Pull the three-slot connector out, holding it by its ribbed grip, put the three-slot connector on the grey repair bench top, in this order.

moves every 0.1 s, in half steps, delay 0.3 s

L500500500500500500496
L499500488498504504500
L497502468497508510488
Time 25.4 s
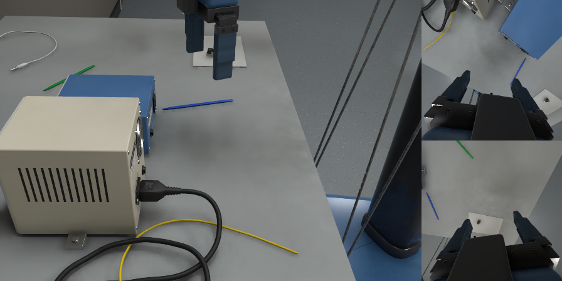C536 R468562504500600500459500591094e544527502 L502573402500600500459500591094e581524403

L495506448498512516500
L491508431496516522480
L490508419494520525500
L490508417493520527492
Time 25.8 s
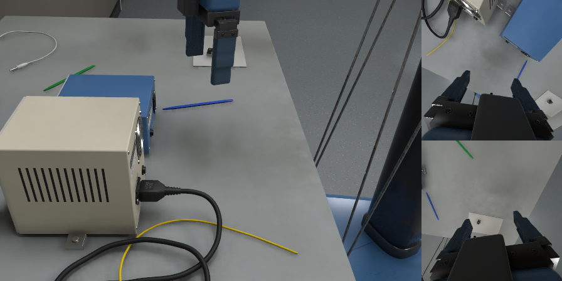C536 R468563504500600500459500591094e544527502 L501574398495600499463499593088e583524402

L490508417493520529500
L490508419493522527491
L490506419493520527500
L490506419493520529497
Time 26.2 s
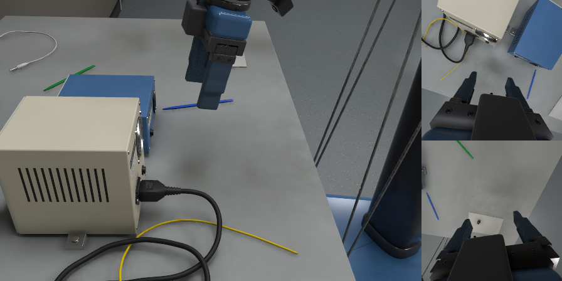C536 R468563504500600500459500591094e544527502 L499576380475597497477497597066e590528397

L487518431494518523500
L479532450496512517500
L473536473499506510500
L477536492
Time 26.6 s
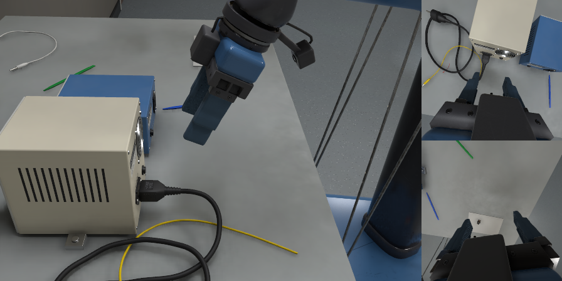C536 R468563504500600500459500591094e544527502 L496578362455589498494499600054e597530392

L486524499
L496510502
hold
hold
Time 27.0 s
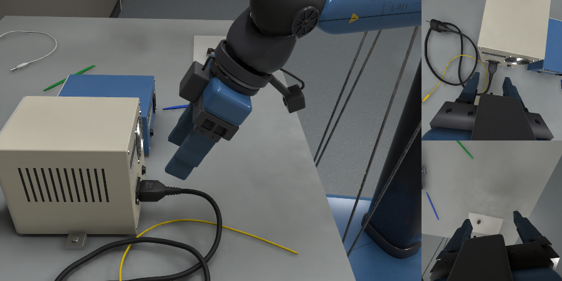C536 R468563504500600500459500591094e544527502 L491586356450587500498499600054e594528389

R502498500
hold
L496504500
L488522501
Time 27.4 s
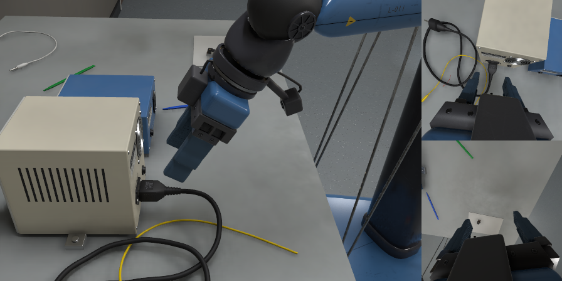C536 R468563504500600500459500591094e544527502 L491586357450587499498500600054e593528389

L478538502498500500496
L474544501
L476544500500500500488
L480538500
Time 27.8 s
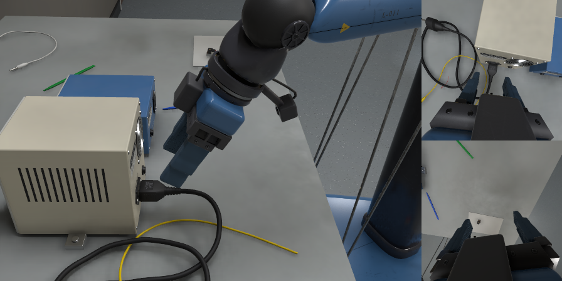C536 R468562504500600500459500591094e544527502 L489590357450587499498500600054e592527388

L484528500
L492512501
L500502500
hold
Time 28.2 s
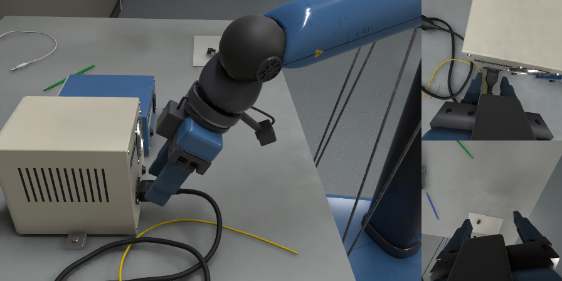C536 R468563504500600500459500591094e545527502 L484599357450587499498500600042e584523386

L502500500500500500460
L500500500500500500460
L500500500500500500460
L500498500500500500462
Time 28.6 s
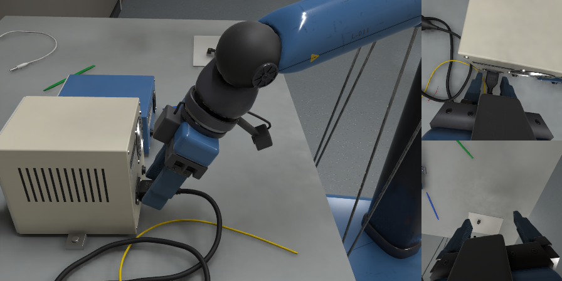C536 R468562504500600500459500591094e544527502 L483600357450587499498500600042e582522385

hold
hold
hold
hold
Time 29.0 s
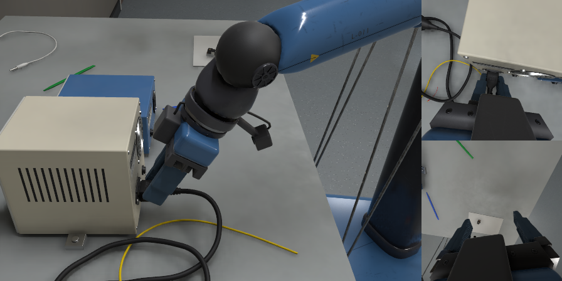C536 R468563504500600500459500591094e545527502 L483600357450587499498500600025e583522385

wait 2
L508498499
L516498500
L524498502
L532498501
L540498502
L547498503
